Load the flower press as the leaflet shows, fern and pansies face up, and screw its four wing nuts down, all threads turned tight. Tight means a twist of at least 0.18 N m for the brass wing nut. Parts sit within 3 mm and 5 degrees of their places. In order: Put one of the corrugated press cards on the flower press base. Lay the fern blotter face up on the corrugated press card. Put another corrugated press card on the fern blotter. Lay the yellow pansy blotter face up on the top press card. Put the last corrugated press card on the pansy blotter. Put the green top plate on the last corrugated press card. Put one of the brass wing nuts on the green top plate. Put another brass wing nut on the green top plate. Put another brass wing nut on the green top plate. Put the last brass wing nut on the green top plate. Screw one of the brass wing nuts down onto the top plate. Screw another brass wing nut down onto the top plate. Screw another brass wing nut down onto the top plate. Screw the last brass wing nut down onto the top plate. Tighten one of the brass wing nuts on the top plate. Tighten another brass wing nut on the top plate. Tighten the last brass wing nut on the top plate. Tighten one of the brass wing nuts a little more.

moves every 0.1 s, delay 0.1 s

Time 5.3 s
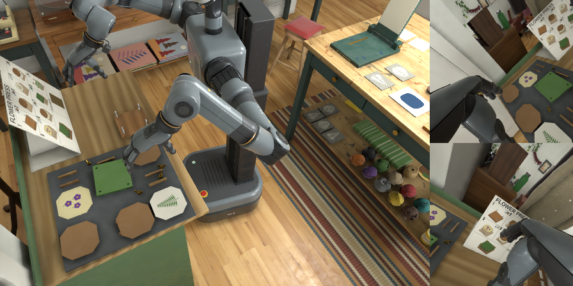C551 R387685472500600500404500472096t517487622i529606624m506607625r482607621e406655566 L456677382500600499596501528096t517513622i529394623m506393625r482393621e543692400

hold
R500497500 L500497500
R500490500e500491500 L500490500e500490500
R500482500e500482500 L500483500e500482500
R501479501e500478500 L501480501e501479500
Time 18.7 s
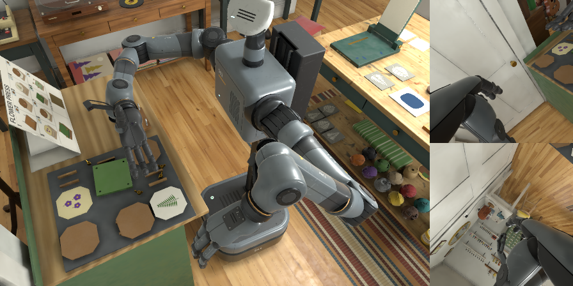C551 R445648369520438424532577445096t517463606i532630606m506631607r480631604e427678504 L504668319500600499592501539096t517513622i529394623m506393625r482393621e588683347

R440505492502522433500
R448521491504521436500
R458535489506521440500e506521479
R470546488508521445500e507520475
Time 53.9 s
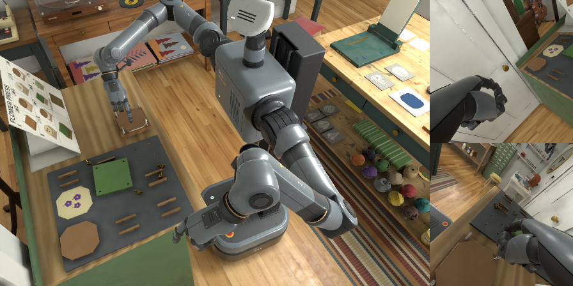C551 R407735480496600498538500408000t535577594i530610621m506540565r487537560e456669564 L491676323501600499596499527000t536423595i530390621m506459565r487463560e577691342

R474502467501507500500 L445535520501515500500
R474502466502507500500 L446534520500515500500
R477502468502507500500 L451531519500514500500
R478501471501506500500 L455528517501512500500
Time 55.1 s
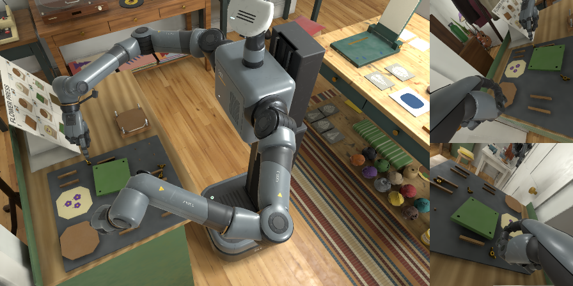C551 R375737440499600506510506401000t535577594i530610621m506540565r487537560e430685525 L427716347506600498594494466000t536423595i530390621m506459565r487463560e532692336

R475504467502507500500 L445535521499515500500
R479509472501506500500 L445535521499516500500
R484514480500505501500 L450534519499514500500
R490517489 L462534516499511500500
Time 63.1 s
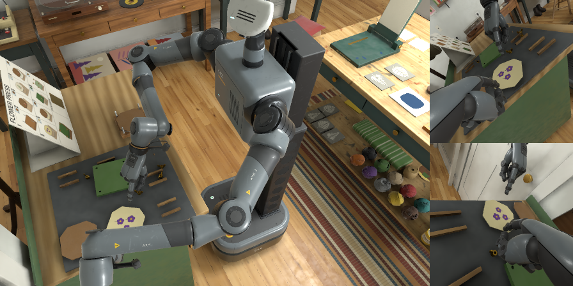C551 R433747403503600509448509415000t535577594i531620615m506540565r487537560e430693510 L425743331502600493536493407000t536423595i531378615m506459565r487463560e511695344

R497474505500501500500i500497501 L507492499501473501500i500504501
R490476512500502500500 L507497500501470501500i500503501
R483481521500503500500e499484522 L507498500500469501500i500503501
R478487527499504500500 L507498501500470501500
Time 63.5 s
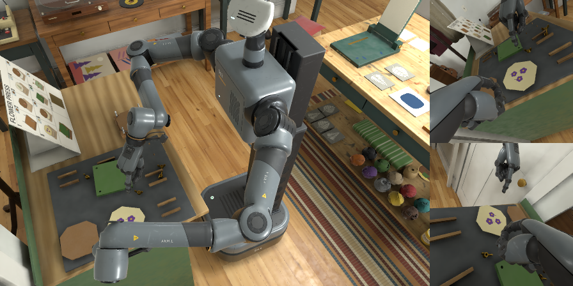C551 R432737405503600509447509415000t535577594i530610620m506540565r487537560e429688513 L428735330502600494563494422000t536423595i530388620m506459565r487463560e525695338

R476492529499505501500 L508499501500470501500
R476495529499505501500 L508499500500469501500
R476495529499504500500 L509500499500469501500
R476495529499504500500 L509501499500470501500
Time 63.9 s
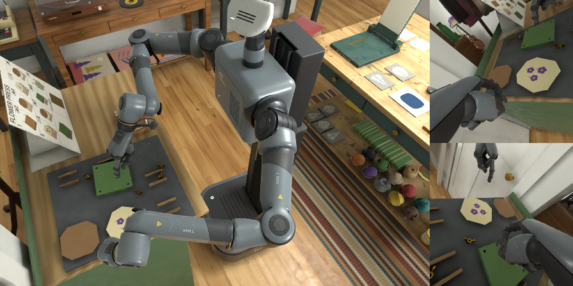C551 R421732417503600507441507419000t535577594i530610620m506540565r487537560e430684525 L432734330504600495593495463000t536423595i530390621m506459565r487463560e539695336

R476495530499505500500 L509500500500470501500
R476494529499504501500 L509500501500470501500
R476495529499504501500e510488523 L509500500500469501500
R476495529499504501500 L509501500500469501500
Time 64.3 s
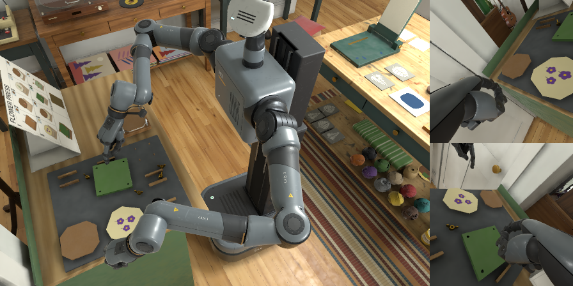C551 R411730430503600505437505423000t535577594i530610620m506540565r487537560e434681537 L436734330504600497600497507000t536423595i530390621m506459565r487463560e548693335

R476495529499505500500 L508500499500469500500
R476495529499505500500 L508500500499470500500
R476495529500505501500 L508500500499470500500
R476495529500504501500 L509501500499469499500
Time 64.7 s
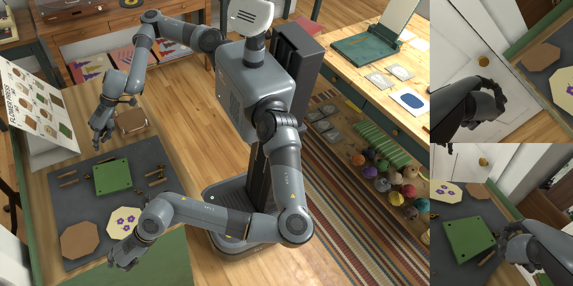C551 R401727442502600503431504427000t535577594i530610620m506540565r487537560e439676547 L440734330504600498587498550000t536423595i530390621m506459565r487463560e550694336

R476494529499504501500 L508500500499469499500
R476494529499504501500 L508499500499470500500
R477496529499505500500 L508500500499470500500
R477495528499505500500 L508500500499470499500e480508503
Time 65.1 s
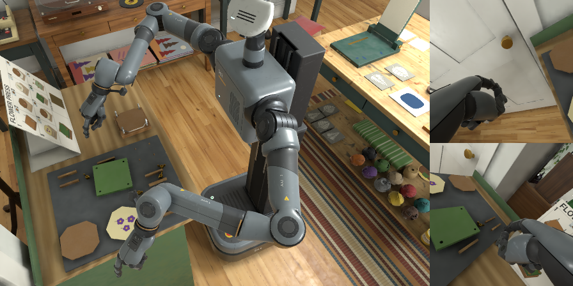C551 R390725455501600502427502432000t535577594i530610620m506540565r487537560e444673554 L443734330504600499556499583000t536423595i530390621m506459565r487463560e545699337

R478495526499504501500 L508500500499470499500
R481496523500503501500e508491508 L509500500499469499500
R485497519500503500500 L509501500499471499500e480501503
R489497514500502500500 L507500500499475499500e484491499
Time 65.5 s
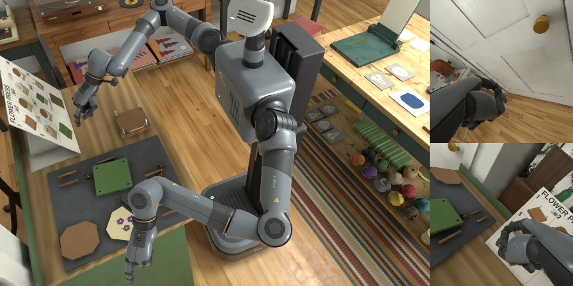C551 R381723466500600501423501436000t535577594i530610620m506540565r487537560e448669558 L447734330505600500514500599000t536423595i530390621m506459565r487463560e537703339

R491498511500502501500 L505500500499480499500e488480495
R493498508 L504500499499485499500e492476494
R495499506499501500500 L503499499500491500500e496480495
L502499500500496500500
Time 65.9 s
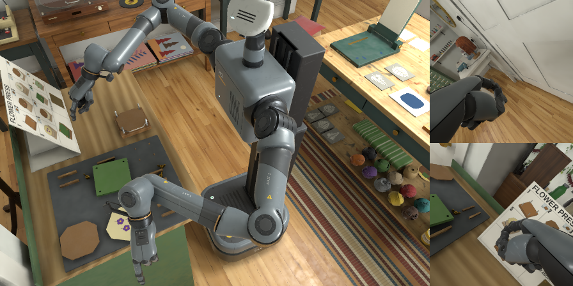C551 R377722471500600500421500438000t535577594i530610620m506540565r487537560e450668559 L449735330505600500485501599000t536423595i530390621m506459565r487463560e532696337

hold
L500501500
hold
Lt500501501i500499499
